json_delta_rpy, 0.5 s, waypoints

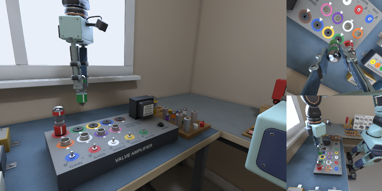R 543 253 216, -1 0 -100, -78 63 1, 30. Base. Camera 51 382 297, 76 -60 -24, -61 -79 5

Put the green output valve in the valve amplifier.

{"arm": {"position": {"x": -1.7, "y": 18.5, "z": -62.2}, "rotation": {"roll": 0.7, "pitch": -0.2, "yaw": -0.5}, "grip": 0.13}, "base": {"forward": -0.2, "left": 0.2, "turn_left": 0.0}}
